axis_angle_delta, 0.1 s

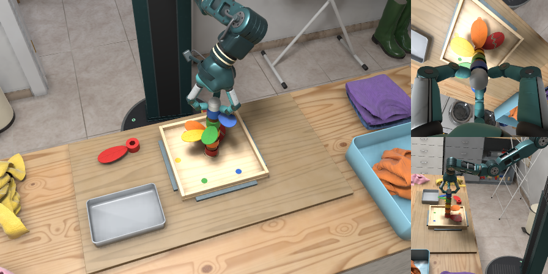R 615 69 231, 0 1 -100, -16 99 1, 35, tips 0 -26 136, 22 13 136, -22 13 136. Camera 1278 -95 966, -61 13 -78, 18 98 3

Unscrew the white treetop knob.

position: 0.1 0.0 0.0; rotation: -0.03 0.01 -1.00 18.9; gripper: 3.5; thumb: 0.0 0.1 0.0; index: 0.0 0.0 0.0; middle: 0.1 0.0 0.0
